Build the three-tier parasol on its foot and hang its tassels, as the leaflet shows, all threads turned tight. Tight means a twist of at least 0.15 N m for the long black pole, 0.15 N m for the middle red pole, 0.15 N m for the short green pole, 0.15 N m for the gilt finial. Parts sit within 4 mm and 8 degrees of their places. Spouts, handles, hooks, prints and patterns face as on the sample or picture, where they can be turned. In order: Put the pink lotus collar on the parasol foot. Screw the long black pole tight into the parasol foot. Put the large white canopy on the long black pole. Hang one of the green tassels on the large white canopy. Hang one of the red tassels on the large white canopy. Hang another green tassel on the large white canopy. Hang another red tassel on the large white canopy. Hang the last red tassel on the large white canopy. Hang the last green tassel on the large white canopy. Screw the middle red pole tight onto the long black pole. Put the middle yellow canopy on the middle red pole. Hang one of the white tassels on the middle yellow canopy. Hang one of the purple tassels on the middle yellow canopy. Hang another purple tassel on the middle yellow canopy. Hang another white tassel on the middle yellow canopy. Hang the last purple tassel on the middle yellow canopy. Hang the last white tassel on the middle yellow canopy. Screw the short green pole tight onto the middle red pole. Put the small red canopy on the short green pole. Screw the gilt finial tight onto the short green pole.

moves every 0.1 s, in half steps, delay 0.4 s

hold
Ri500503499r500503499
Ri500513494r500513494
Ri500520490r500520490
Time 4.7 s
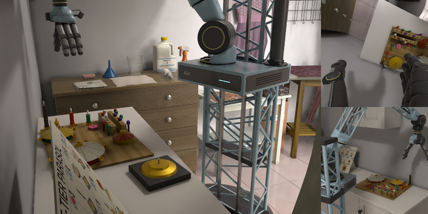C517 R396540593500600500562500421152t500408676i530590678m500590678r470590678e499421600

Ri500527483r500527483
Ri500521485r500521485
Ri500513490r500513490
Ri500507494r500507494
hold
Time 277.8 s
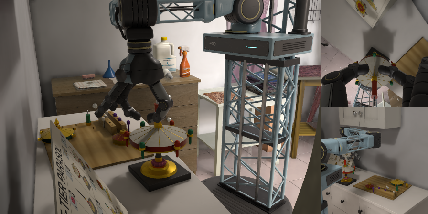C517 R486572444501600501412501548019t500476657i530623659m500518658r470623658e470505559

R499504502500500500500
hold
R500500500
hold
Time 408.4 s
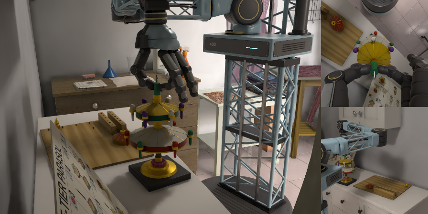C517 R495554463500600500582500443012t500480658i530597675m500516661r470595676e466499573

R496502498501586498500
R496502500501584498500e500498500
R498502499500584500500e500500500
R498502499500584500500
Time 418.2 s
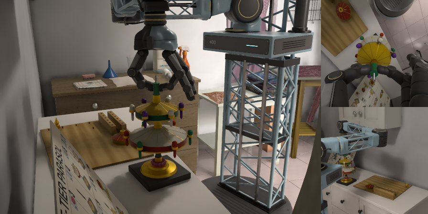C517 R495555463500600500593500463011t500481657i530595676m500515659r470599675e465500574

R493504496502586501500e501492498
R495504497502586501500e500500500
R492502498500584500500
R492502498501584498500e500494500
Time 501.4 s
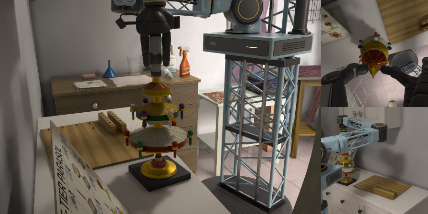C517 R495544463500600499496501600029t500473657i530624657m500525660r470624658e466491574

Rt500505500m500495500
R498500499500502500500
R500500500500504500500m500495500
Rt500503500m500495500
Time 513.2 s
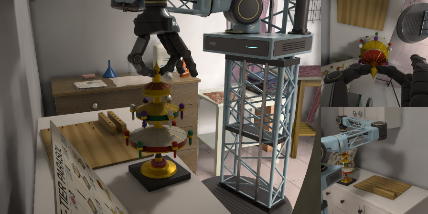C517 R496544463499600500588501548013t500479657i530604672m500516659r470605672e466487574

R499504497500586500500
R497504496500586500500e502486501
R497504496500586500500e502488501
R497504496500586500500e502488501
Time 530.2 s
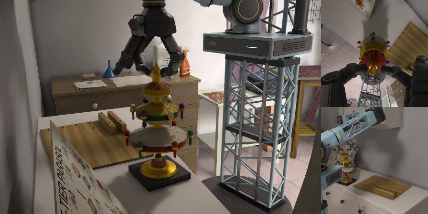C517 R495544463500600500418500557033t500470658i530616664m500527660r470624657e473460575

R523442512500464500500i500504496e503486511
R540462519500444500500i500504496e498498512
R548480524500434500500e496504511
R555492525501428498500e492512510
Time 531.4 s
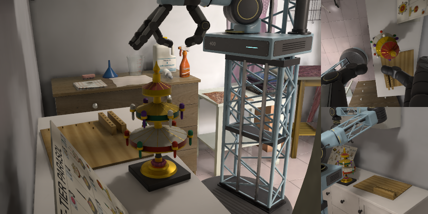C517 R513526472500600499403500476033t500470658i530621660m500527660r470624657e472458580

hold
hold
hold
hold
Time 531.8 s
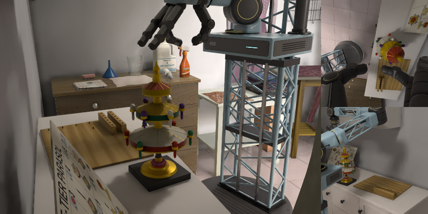C517 R517525474500600500412500453033t500470658i530621660m500527660r470624657e472460580

hold
hold
hold
hold
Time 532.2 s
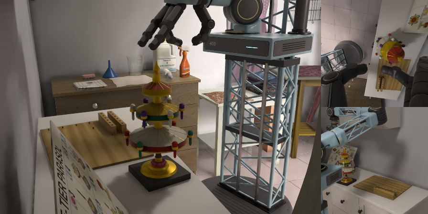C517 R517525474500600500411500454033t500470658i530621660m500527660r470624657e472460580

hold
hold
hold
hold
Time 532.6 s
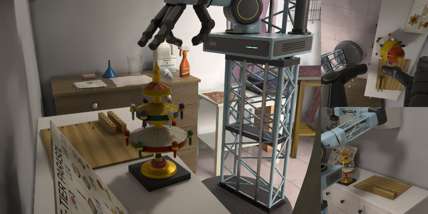C517 R517525474500600500411500454033t500470658i530621660m500527660r470624657e472460580

hold
hold
hold
hold
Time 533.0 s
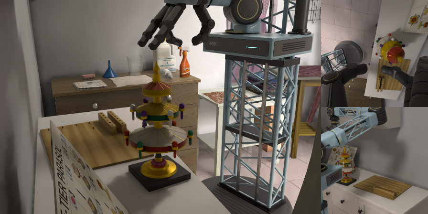C517 R517525474500600500411500454033t500470658i530621660m500527660r470624657e472460580

done
